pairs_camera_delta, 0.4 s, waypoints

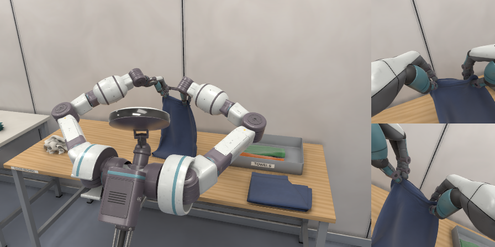R 0 -129 2007, -5 71 70, 26 -67 69, 4, tips 22 48 152, 30 72 154, 6 71 154. L -129 -185 2035, 44 72 53, -26 67 -69, 1, tips 21 -48 153, 30 -68 155, 6 -69 154. Base. Camera 1799, -2 -92 -40

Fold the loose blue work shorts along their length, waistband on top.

R: position x=-6 y=+1 z=-19 rotation rx=+0.3 ry=+0.1 rz=-0.1 grip=-4 thumb thumb_x=+1 thumb_y=+12 thumb_z=-4 index index_x=+0 index_y=-9 index_z=-3 middle middle_x=+1 middle_y=-2 middle_z=-1 | L: position x=-8 y=+3 z=-20 rotation rx=+0.7 ry=-0.2 rz=+0.1 grip=-1 thumb thumb_x=+1 thumb_y=-9 thumb_z=-3 index index_x=+0 index_y=+6 index_z=-2 middle middle_x=+0 middle_y=+2 middle_z=+0 | base forward=+0 left=+0 turn_left=+0.0
